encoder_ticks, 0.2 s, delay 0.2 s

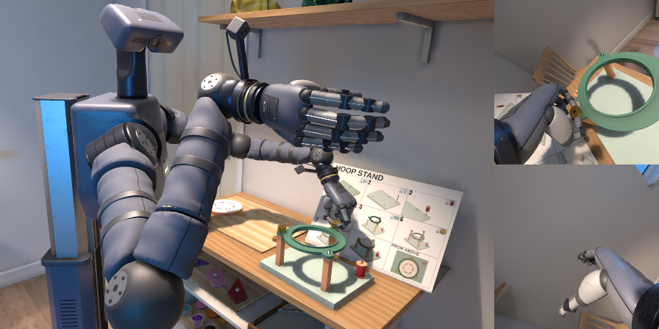R joints 33 66 15 142 14 -108 136, 427 -469 556, 99 -13 0, -13 -99 -7, 96, tips 15 -12 123, 21 106 124, 4 106 125, -13 107 122, -28 104 102. L joints 67 29 -69 76 85 -60 -26, 616 68 131, -1 -2 -100, -42 91 -1, 10, tips 17 -29 107, 18 -62 107, 7 -45 63, -10 -43 56, -22 -42 51. Torso joints 718. Base. Camera 227 -932 600, 11 96 -26, 99 -10 4
2419,2799,2215,3661,2212,821,3592,96,15,-12,123,21,106,124,4,106,125,-13,107,122,-28,104,102,2815,2379,1260,2915,3017,1369,1752,10,17,-29,107,18,-62,107,7,-45,63,-10,-43,56,-22,-42,51,718,0,0,2048

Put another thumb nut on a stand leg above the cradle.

2420,2799,2214,3660,2213,821,3592,96,15,-12,123,21,106,124,4,106,125,-13,107,122,-28,104,102,2862,2227,1297,2597,3204,1101,1174,0,17,-36,104,20,-51,102,7,-44,63,-10,-43,56,-21,-42,51,718,0,0,2048
